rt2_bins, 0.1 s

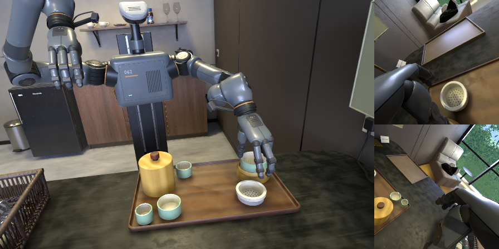R 570 -215 362, 0 0 -100, 100 0 0, 96, tips 17 -13 122, 29 106 123, 6 107 125, -18 107 121. L 758 208 102, 0 0 -100, -100 -9 0, 95, tips 16 9 123, 29 -102 125, 6 -102 125, -13 -40 66. Camera 1234 -99 453, -89 24 -38, 29 96 -7

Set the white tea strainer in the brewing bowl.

0 128 128 128 128 128 128 0 128 128 128 128 128 128 128 128 128 128 128 128 133 125 121 128 128 131 4 128 128 128 128 128 128 128 128 128 128 128 128
